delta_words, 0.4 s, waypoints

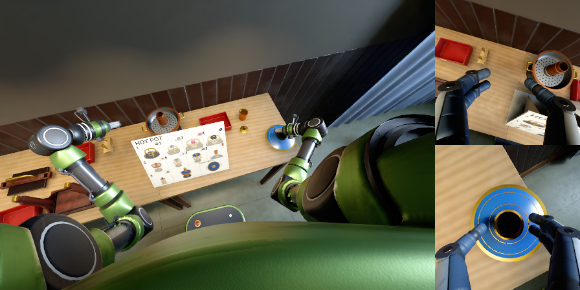R 388 840 493, 6 92 39, 99 0 -15, 72, tips 0 -45 146, 12 44 147, -12 44 147. L -453 585 358, -27 82 51, 88 0 47, 58, tips 0 38 146, 12 -37 147, -12 -37 147. Base. Camera 907, 0 90 44, 100 0 0

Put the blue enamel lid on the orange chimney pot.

R left 1 down 22 tipaway 0 open 1t500500500i500500500m500500500 L right 0 close 1t500500500m500500500 B500500500
